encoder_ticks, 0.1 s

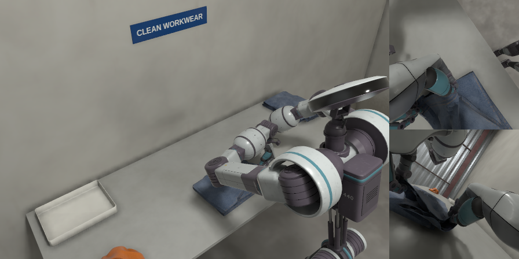R joints 86 37 -124 61 22 68 46, 689 -142 865, 0 71 -70, 0 70 71, 0, tips 19 49 154, 34 60 154, 5 63 155. L joints 71 4 -84 87 59 -96 -9, 511 -157 874, -1 67 -75, 0 75 67, 0, tips 18 -49 154, 26 -60 154, 5 -63 156. Torso joints 550. Base. Camera -425 934 2176, 67 -46 -58, -59 -80 -4
3025,2472,637,2746,2296,2821,2569,0,19,49,154,34,60,154,5,63,155,2852,2099,1092,3043,2723,952,1947,0,18,-49,154,26,-60,154,5,-63,156,550,0,0,2048

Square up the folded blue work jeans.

3020,2460,640,2720,2296,2834,2577,1,25,75,143,28,46,148,7,53,151,2856,2087,1095,3011,2723,960,1928,0,24,-76,144,29,-45,148,6,-53,150,550,0,0,2048
